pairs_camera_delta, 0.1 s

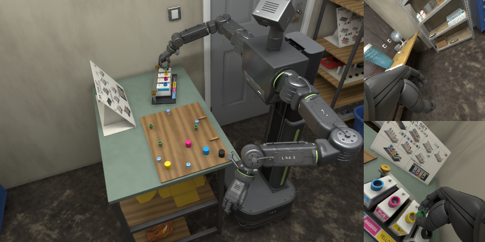R -109 -350 1794, 7 72 69, -100 9 1, 13, tips 12 24 105, 20 47 105, 5 50 105, -8 36 47, -18 35 43. L 175 294 975, 7 72 69, 60 -58 55, 39, tips 13 -13 105, 20 -65 106, 6 -65 105, -9 -34 56, -18 -33 50. Base. Camera 1127, -7 -72 -69

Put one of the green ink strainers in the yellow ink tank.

R: position x=+1 y=+3 z=-1 grip=-13 thumb thumb_x=+1 thumb_y=+13 thumb_z=-3 index index_x=-1 index_y=-6 index_z=-2 middle middle_x=+0 middle_y=-6 middle_z=-2 ring ring_x=+0 ring_y=+0 ring_z=+0 little little_x=+0 little_y=+0 little_z=+0 | L: position x=+0 y=+0 z=+0 grip=+1 thumb thumb_x=+0 thumb_y=+0 thumb_z=+0 index index_x=+0 index_y=+0 index_z=+0 middle middle_x=+0 middle_y=-1 middle_z=+0 ring ring_x=+0 ring_y=+0 ring_z=+0 little little_x=+0 little_y=+0 little_z=-1 | base forward=+0 left=+0 turn_left=+0.0
